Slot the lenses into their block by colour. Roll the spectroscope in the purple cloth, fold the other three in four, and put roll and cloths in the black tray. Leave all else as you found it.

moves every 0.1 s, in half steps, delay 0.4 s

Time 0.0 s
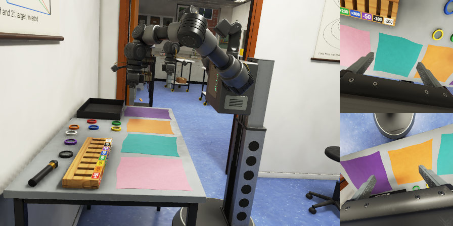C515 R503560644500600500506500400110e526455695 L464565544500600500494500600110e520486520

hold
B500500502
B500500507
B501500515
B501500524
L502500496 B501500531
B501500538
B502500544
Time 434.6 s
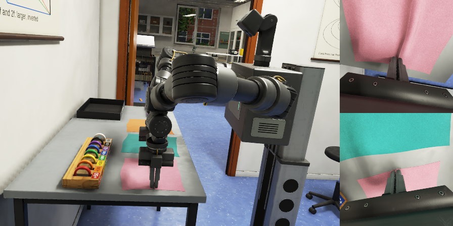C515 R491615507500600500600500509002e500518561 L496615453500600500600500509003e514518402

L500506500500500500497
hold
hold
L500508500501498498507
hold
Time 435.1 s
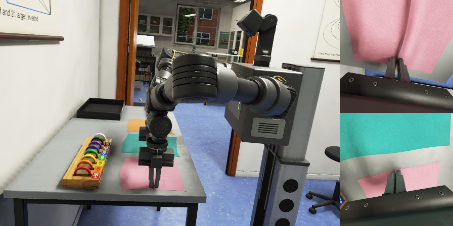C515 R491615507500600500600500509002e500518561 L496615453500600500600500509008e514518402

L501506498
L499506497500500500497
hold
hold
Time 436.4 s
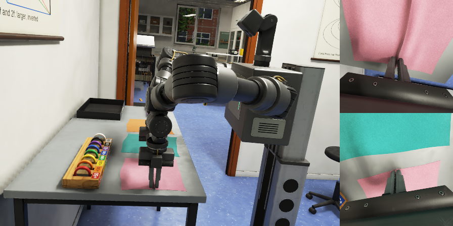C515 R491615507500600500600500509002e500518561 L496615453500600500600500509008e514518402

hold
hold
L501508498
L501508498500500500497
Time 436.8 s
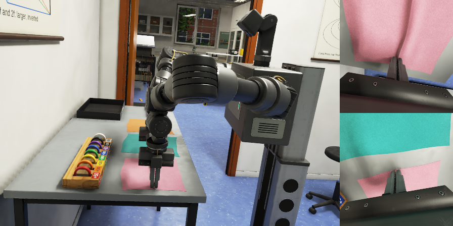C515 R491615507500600500600500509002e500518561 L496615453500600500600500509002e515518402

hold
L499506497
hold
hold
hold
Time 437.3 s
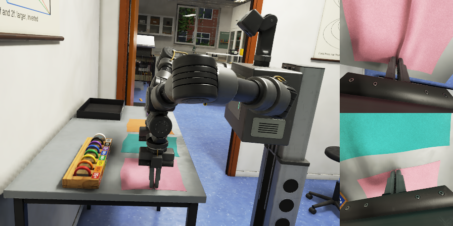C515 R491615507500600500600500509002e500518561 L496615453500600500600500509007e515518402

L498506499500500500497
hold
hold
hold
hold
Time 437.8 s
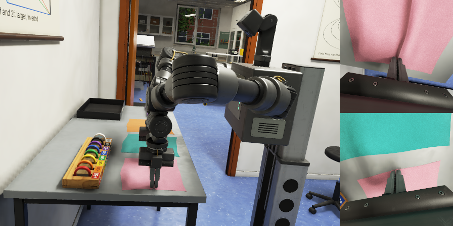C515 R491615507500600500600500509002e500518561 L496615453500600500600500509002e515518402

hold
R497500501 L498500499
R496492500 L496492498
R494480499500498500500 L494478499
R493470501 L491468501500498500500
R490464502 L491462501
R488462502 L487462501
R483464499499500502500 L480464500499500502500
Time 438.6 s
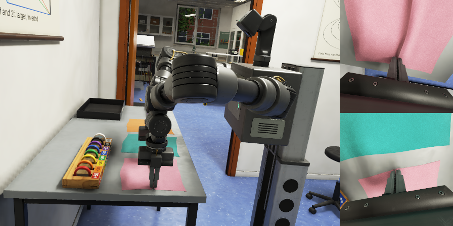C515 R490614507500600500600500509002e500518561 L496614453500600500600500509002e515518402

R478466500498500504500 L476466501498500504500
R476470501500500504500 L471468501498500506500
R473470502499502506500 L468470499499502506500
R471470501499502508500 L468470499499502508500
